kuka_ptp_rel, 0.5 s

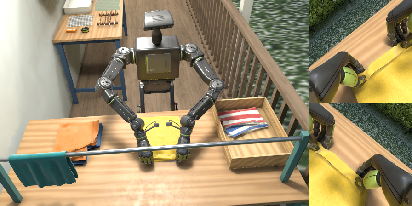R joints 90 23 -119 73 66 -31 64, 631 -84 819, -1 14 -99, 98 19 2, 4, tips 15 37 125, 21 57 126, 4 53 126, -13 53 122, -28 54 109. L joints 74 25 -90 72 55 -46 52, 631 71 820, -1 -14 -99, -98 18 -1, 8, tips 15 -33 125, 21 -56 127, 4 -57 127, -13 -54 122, -28 -54 110. Torso joints 392. Base. Camera 1617 -79 2119, -75 2 -66, 6 100 -3

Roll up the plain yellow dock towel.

R: PTP_REL {A1 0.00, A2 0.12, A3 0.03, A4 0.39, A5 -0.48, A6 -0.13, A7 0.49}
R: GRIP(0.0)
R: SET_thumb({thumb_x 4.8, thumb_y 33.9, thumb_z -17.7})
R: SET_index({index_x -1.5, index_y -19.2, index_z -8.9})
R: SET_middle({middle_x 1.0, middle_y -9.7, middle_z -5.5})
R: SET_ring({ring_x -0.1, ring_y -3.0, ring_z -0.3})
R: SET_little({little_x 0.4, little_y -2.9, little_z 0.8})
L: PTP_REL {A1 -0.04, A2 0.29, A3 0.02, A4 0.60, A5 -0.29, A6 -0.17, A7 0.36}
L: GRIP(0.0)
L: SET_thumb({thumb_x 5.1, thumb_y -35.1, thumb_z -18.9})
L: SET_index({index_x -1.6, index_y 18.3, index_z -9.1})
L: SET_middle({middle_x 0.9, middle_y 8.5, middle_z -5.0})
L: SET_ring({ring_x 0.0, ring_y 5.8, ring_z 0.1})
L: SET_little({little_x 0.2, little_y 2.9, little_z 0.0})
